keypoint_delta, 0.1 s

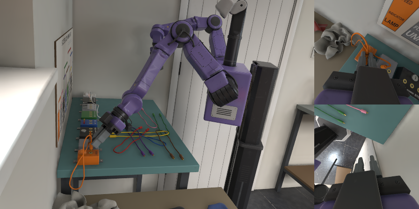R 42 271 1572, 15 98 15, -75 1 67, 21. L -184 454 871, -57 69 -44, -61 0 79, 10. Base. Camera 1349, 3 31 95, 99 -11 0

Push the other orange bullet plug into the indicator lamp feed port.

R500500500 L497506499511504495500504509 B500500500
